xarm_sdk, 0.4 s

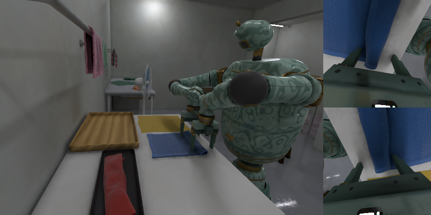R 332 -91 21, 3 1 -100, 100 0 3, 86. L 334 57 21, 1 -2 -100, -100 -1 -1, 86. Base. Camera 693 702 386, -23 -94 -26, -97 22 6
right.set_servo_cartesian([332.2, -91.5, 20.9, 178.4, -0.8, 90.2])
right.set_gripper_position(667)
left.set_servo_cartesian([334.4, 57.0, 20.9, -179.2, -0.9, -89.2])
left.set_gripper_position(663)
base.move(0.0, 0.0, 0.0)

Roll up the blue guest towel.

right.set_servo_cartesian([331.9, -92.0, 18.8, 178.9, -0.7, 90.2])
left.set_servo_cartesian([335.0, 56.7, 18.3, -179.1, -0.9, -89.2])
base.move(0.0, -0.1, 0.0)
